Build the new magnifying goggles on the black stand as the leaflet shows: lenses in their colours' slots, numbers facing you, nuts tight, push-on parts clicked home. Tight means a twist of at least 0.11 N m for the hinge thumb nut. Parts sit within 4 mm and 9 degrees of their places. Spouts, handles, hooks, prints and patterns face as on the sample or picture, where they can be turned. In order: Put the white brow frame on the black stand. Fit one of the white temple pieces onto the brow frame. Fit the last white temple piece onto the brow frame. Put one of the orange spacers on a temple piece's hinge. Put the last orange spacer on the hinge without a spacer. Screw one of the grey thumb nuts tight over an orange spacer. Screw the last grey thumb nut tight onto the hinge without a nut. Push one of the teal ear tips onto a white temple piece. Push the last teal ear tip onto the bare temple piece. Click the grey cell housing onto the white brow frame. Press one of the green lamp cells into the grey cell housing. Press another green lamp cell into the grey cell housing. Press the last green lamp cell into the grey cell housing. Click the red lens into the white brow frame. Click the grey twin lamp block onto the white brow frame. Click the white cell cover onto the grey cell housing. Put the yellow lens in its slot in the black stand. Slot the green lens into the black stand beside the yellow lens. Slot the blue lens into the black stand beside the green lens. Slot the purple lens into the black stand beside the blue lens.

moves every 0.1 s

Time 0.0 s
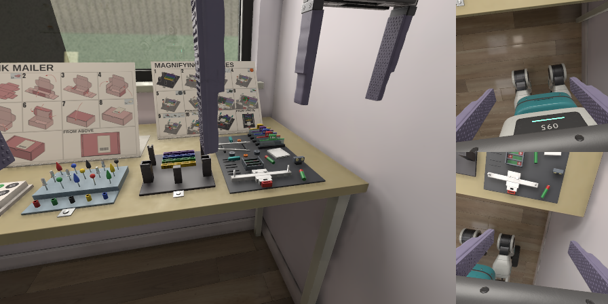C526 R544518332500600500597500524128e531479264 L478518282500600500597500524128e425476236 E486525

hold
R500498500 L500498500
R500494500e500494500 L500494500e500494500
R500488500e500487500 L500488500e500487500
R500482500e500482500 L500482500e500482500
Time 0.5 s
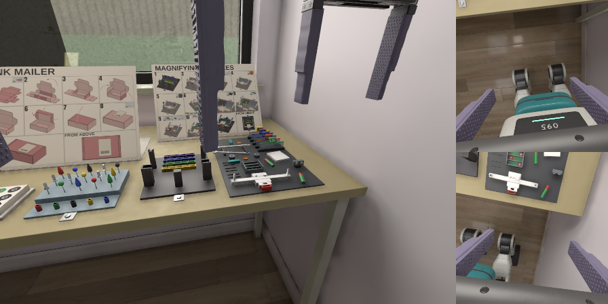C526 R544517332500600500597500524128e531480264 L478517282500600500597500524128e425477236 E486525

R500477500e501480501 L500477500e501480500
R500475500e502479502 L500475500e502479500
R500477500e501479501 L500477500e501479500
R500479500e500479500 L500479500e500479500
R500479500e500479500 L500479500e500479500
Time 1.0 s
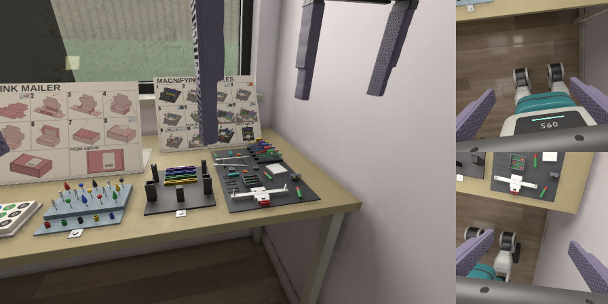C526 R544516332500600500597500524128e532480265 L478516282500600500597500524128e425477236 E486525

R500479500e500479500 L500479500e500480500
R500481500e499480500 L500481500e499480500
R500481500e499480500 L500481500e499480500
R500480500e500480500 L500480500e500480500
R500480500e500480500 L500480500e500480500
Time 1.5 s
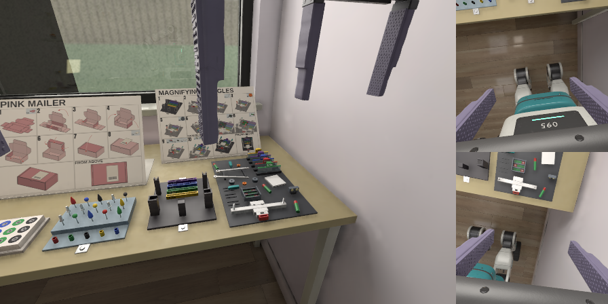C526 R544516332500600500597500524128e532480265 L478516282500600500597500524128e425477236 E486525

R500480500e500480500 L500480500e500480500
R500481500e500480500 L500481500e499480500
R500481500e500480500 L500481500e500480500
R500480500e500480500 L500480500e500480500
R500481500e500480499 L500481500e499480500
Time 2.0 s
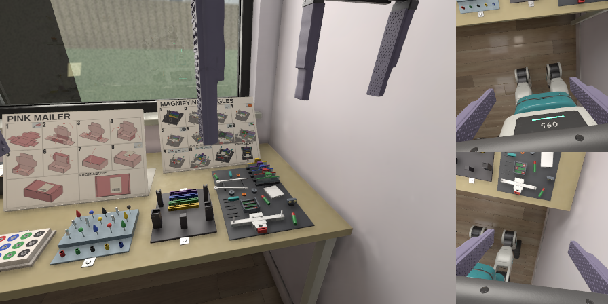C526 R544516332500600500597500524128e532480265 L478516282500600500597500524128e425477236 E486525

R500485500e498480498 L500485500e498480500
R500491500e497485498 L500491500e497485499
hold
hold
hold
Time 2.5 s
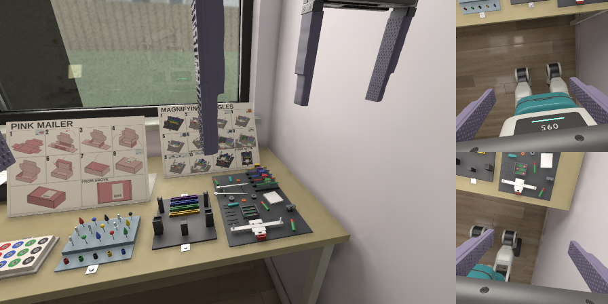C526 R544518332500600500597500524128e531479264 L478518282500600500597500524128e424476236 E486525

hold
hold
hold
Re506497498
Re511494496
Re511494496
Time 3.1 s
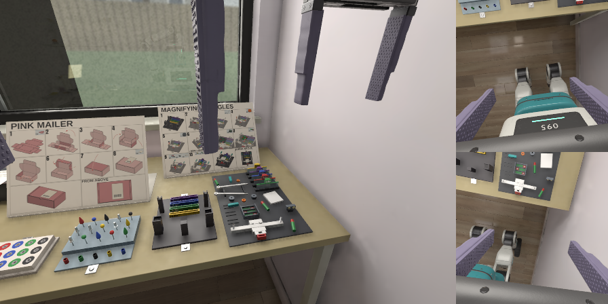C526 R544518332500600500597500524128e533477263 L478517282500600500597500524128e425476236 E486525

hold
hold
hold
B500500504
B499500512
B498500523
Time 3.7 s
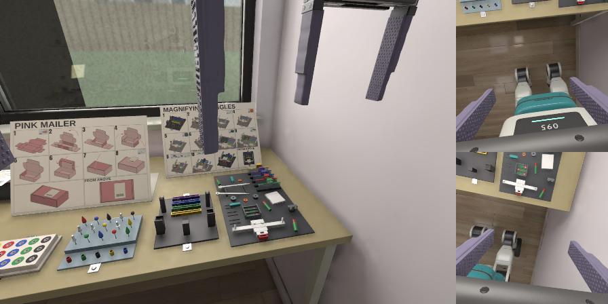C526 R545518332500600500597500524128e534477262 L478518282500600500597500524128e424476236 E486525

R499500500 B497500533
B496500543
R499500500 L499500500 B495500551
R499499500 B495500558
R499499500 B495499565
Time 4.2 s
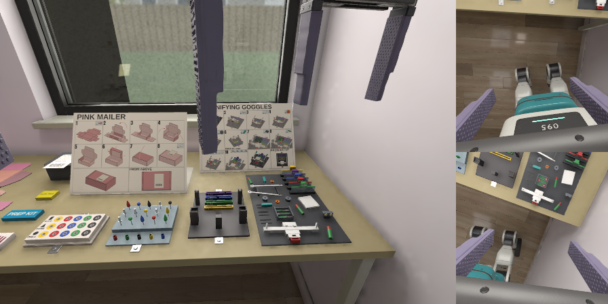C526 R544518332500600500597500524128e533477263 L478518282500600500597500524128e424476234 E486525

B494499571
B493500575
B493500577
R499500500 L499500499 B493499578
B493499578
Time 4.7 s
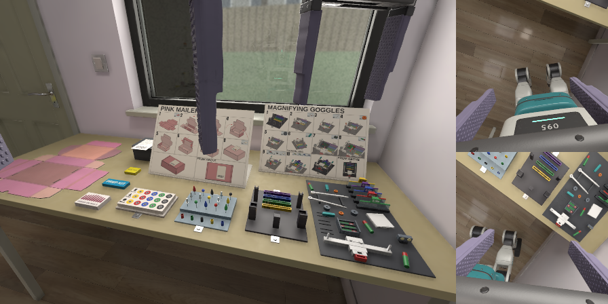C526 R544518332500600500597500524128e535477263 L478518282500600500597500524128e424476236 E486525

B494500577
B494500574
B494500570
B494499565
B495499558
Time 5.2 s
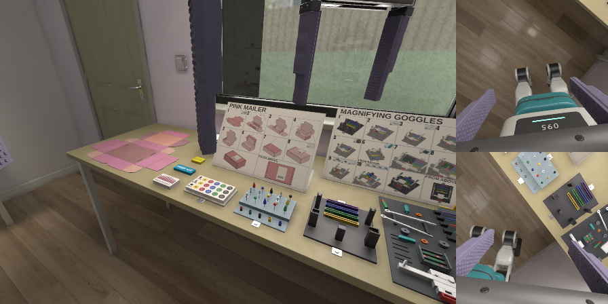C526 R544518333500600500597500524128e534477263 L478518282500600500597500524128e424476236 E486525

R501500500 B496500550
B496500542
L501500500 B497500533
B498500523
R501500500 L501500501 B499500512
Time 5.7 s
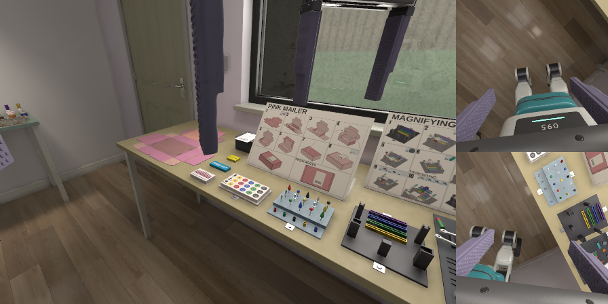C526 R544518332500600500597500524128e534477263 L478518282500600500597500524128e424476236 E486525

R501500500 B502500501
B511500489
B523500476
R501502502 B536499464
L501501502 B547498453
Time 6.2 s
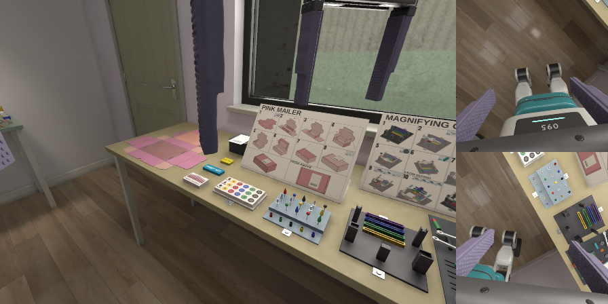C526 R545518332500600500597500524128e535477263 L478518282500600500597500524128e424476236 E486525

B555497445
B560497439
L500500501 B562496437
R501500500 B561496437
B558497440
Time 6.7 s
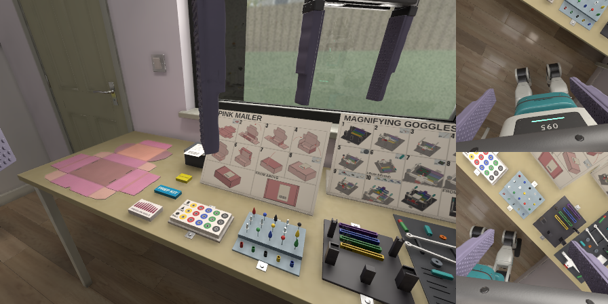C526 R545518332500600500597500524128e535477262 L479518282500600500597500524128e425476236 E486525

B552497446
B544498455
R500499499 B534499465
R499499499 B522499477
B509500491
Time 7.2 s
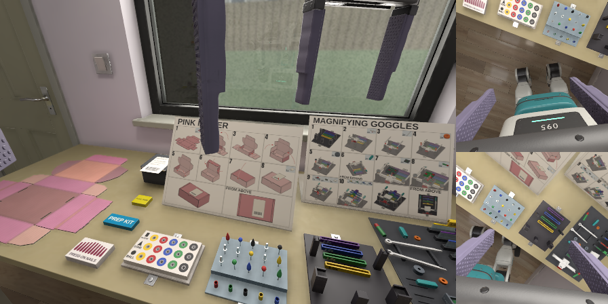C526 R545518332500600500597500524128e535477262 L479518282500600500597500524128e425476236 E486525

L500499498
R499499498
hold
hold
hold
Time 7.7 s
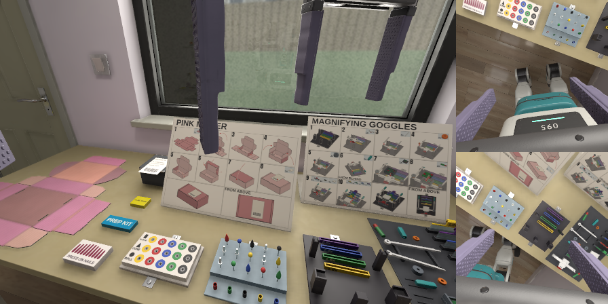C526 R544518332500600500597500524128e534477263 L478518282500600500597500524128e424476236 E486525

hold
E499501
E484512
E458532
E434551
E427556
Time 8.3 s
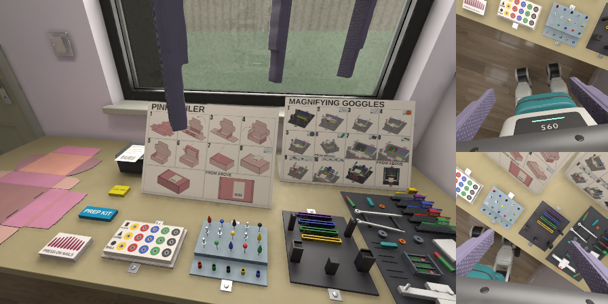C532 R529515338500600500593500538128e529474268 L471515279500600500593500538128e424473226 E478531

E444543
hold
hold
hold
hold
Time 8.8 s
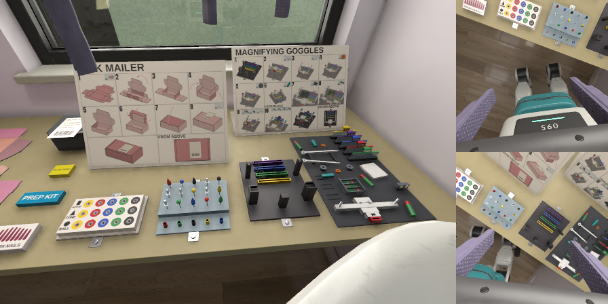C541 R507512343500600500584500555128e521471274 L462512273500600500584500555128e426470212 E467540

hold
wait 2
R501501500
R506503499499500500500
R513506498497501500500e500500501
R521509497495502501500e499501501
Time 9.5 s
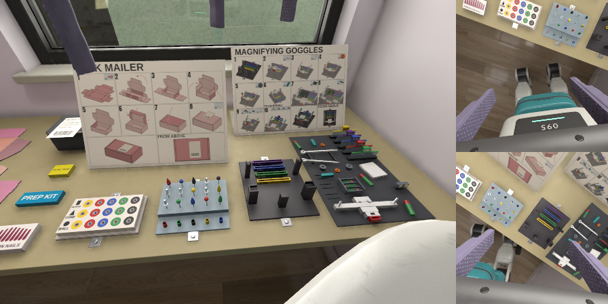C541 R510513342500600498584501554128e521471274 L462512273500600500584500555128e426470212 E467540

R528513495494503502500e499501501
R534516491493503503500e500500500
R539517486493504505500e500500500
R541517482493505507500e499501500
R541517478494506509500e499501501
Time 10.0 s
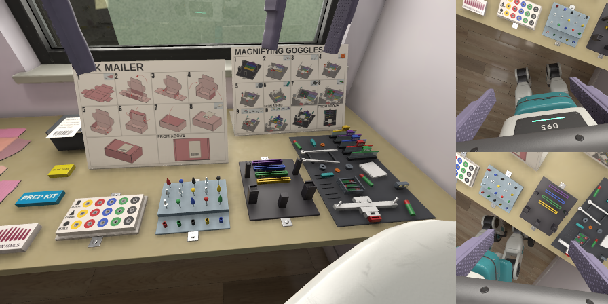C541 R531523335488598485587518546128e521471274 L461512273500600500584500555128e426470212 E467540

R538517474495507511500e498501500
R535517470498507513500e498501500
R530516468501508515500e498501499
R523514468505508516500e498501499
R516512470508509516500e497501499
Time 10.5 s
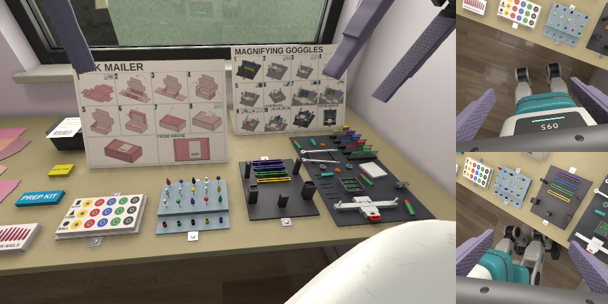C541 R547531320461592489585540535128e521471274 L461512273500600500584500555128e426470212 E467540

R510510473511509516500e497501500
R505509478514509514500e497501500
R501507482515509512500e497501499
R498506486516508510500e497501499
R497504491516508509500e498502500
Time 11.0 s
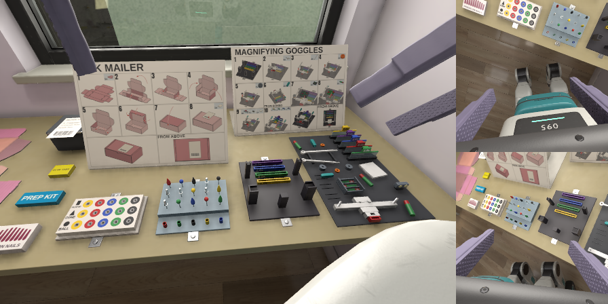C541 R549536308438575525577553535128e519471273 L462512273500600500584500555128e426470212 E467540

R497503495515507507500e498501500
R497502497513506504500e498501499
R497500499511505503500e497501499
R497500500507503502500
R499500500504502501500e499500501
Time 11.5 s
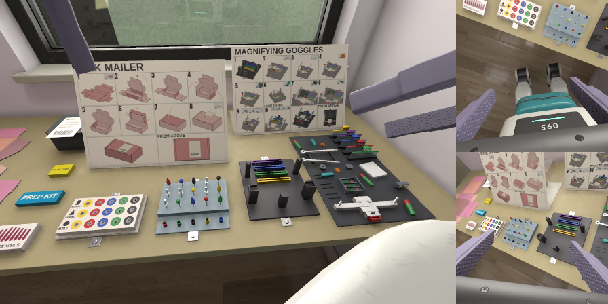C541 R547536307436563545577551538128e519471272 L461512273500600500584500555128e426470212 E467540

R500500500
hold
hold
hold
R501501499499500500500
R503503498497501499500
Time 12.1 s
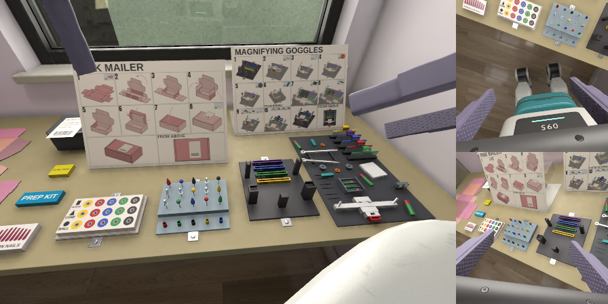C541 R547536307437562546577551538128e519472273 L462512273500600500584500555128e426470212 E467540

R505505497496502498500
R506507496495503498500e497504511
R508509495493505498500e497506516
R510511494491506497500e496507518
R512512492489506496500e496509519
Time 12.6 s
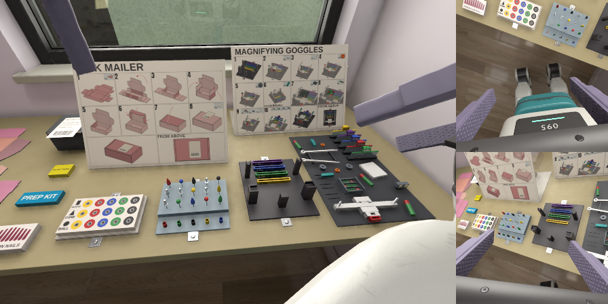C541 R551540305443570543582551526128e517474279 L461512273500600500584500555128e426470212 E467540

R514513489488507495500e495511522
R515513487487509494500e495513524
R517513485486510493500e495515527
R518512482484510492500e496518529
R520511479483511491500e497521531
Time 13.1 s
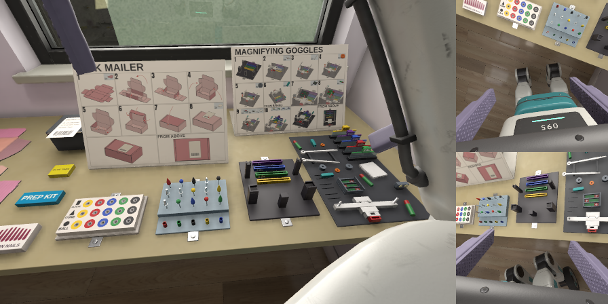C541 R560547297459586531590544499128e515482292 L462512273500600500584500555128e426470212 E467540

R522508477482512490500e499524533
R523505474481513488500e501528535
R524501470480514486500e504532536
R525496467479514485500e508536537
R524489465478514483500e512540537
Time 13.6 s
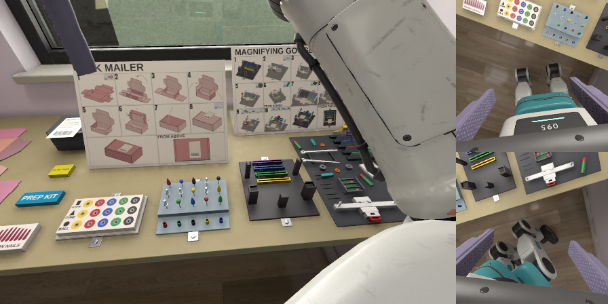C541 R572549283483598508592519467128e517498311 L462512273500600500584500555128e426470212 E467540

R522481464476514482500e515544536
R518474463475514481500e520547534
R511466463474515479500e524550531
R503458465472516478500e527551526
R492452471471517478500e531554522
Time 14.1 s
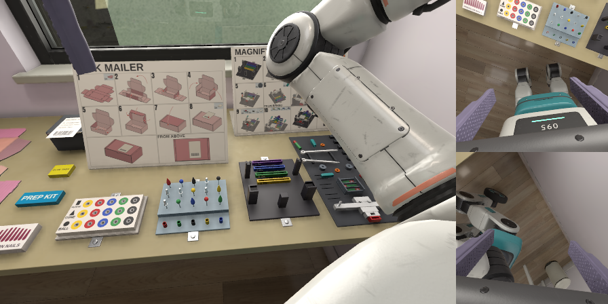C541 R581535263516591463576464446128e528523329 L462512273500600500584500555128e426470212 E467540

R481448478471517478500e536553517
R467447486470518477500e540553511
R451447495469520478500e547550506
R433452506468521483500e554542500
R419467517471522493500e556532496
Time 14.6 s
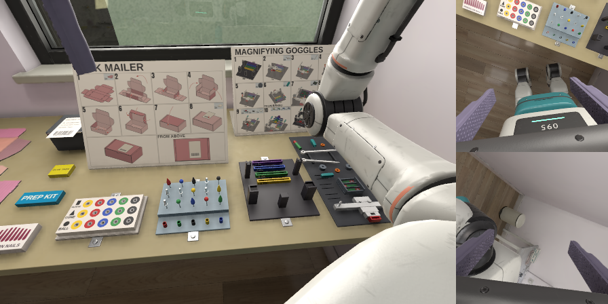C541 R562506256525545414532412463128e551550334 L462512273500600500584500555128e426470212 E467540

R418486523479522504500e551518494
R428501526489521512500e545505493
R440510526497519516500e539495493
R448519527503516518500e535493493
R455526529508515519500e530490493
